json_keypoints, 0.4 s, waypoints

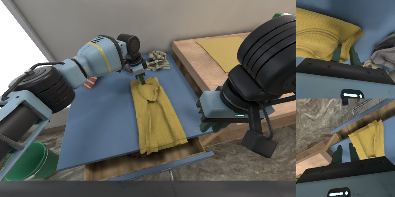R 335 -163 281, 0 0 -100, 1 100 0, 22. L 667 29 141, 5 -24 -97, 97 24 -1, 26. Base. Head 0 52. Camera 208 0 568, 62 0 -79, 0 -100 0
{"right": {"points": [334.8, -163.3, 401.3, 335.1, -184.0, 281.3, 335.4, -141.9, 281.4]}, "left": {"points": [660.4, 57.2, 257.7, 689.1, 34.5, 141.2, 644.4, 23.3, 141.5]}, "base": [0.0, 0.0, 0.000], "head": [0.000, 0.906]}

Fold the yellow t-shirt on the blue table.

{"left": {"points": [660.2, 56.0, 252.7, 689.0, 33.3, 136.2, 644.3, 22.1, 136.4]}, "base": [-0.1, 0.2, 0.000]}
